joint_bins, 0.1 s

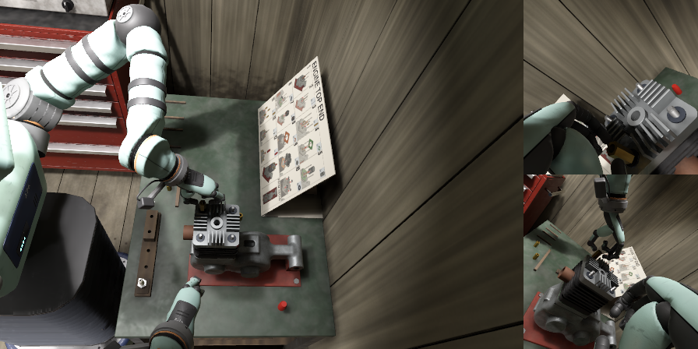R joints 70 80 -28 112 138 -79 5, 475 -184 1081, 7 20 -98, 36 91 21, 14, tips 14 20 91, 14 58 92, 6 36 62. L joints 129 54 -89 118 106 -94 124, 487 40 1047, 5 0 -100, -100 -2 -5, 11, tips 14 -23 90, 14 -57 91, 5 -36 62. Torso joints 178. Base. Camera 512 -331 1797, 12 51 -85, 99 -2 13

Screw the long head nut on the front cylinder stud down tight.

129 128 128 128 128 128 129 44 128 128 128 128 128 128 128 128 128 144 111 110 113 157 115 167 17 128 128 128 128 128 128 128 128 128 128 128 128 128
